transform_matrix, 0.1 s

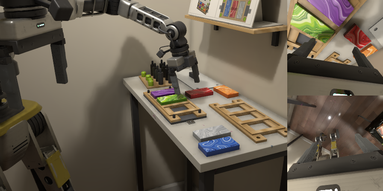R 348 -205 295, 0 0 -100, 0 -100 0, 110. L 437 467 71, 20 2 -98, 40 91 10, 109. Base. Camera 701 -591 465, -36 86 -37, 93 37 -5
right matrix: 1.000 0.000 0.001 0.348 0.000 -1.000 0.001 -0.205 0.001 -0.001 -1.000 0.295; gripper: 0.110
left matrix: -0.895 0.400 0.195 0.437 0.412 0.911 0.025 0.467 -0.168 0.103 -0.980 0.071; gripper: 0.109
base: 0.000 0.000 0.000

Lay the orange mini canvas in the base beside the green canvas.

left matrix: -0.930 0.261 0.258 0.454 0.284 0.957 0.053 0.482 -0.233 0.123 -0.965 0.070
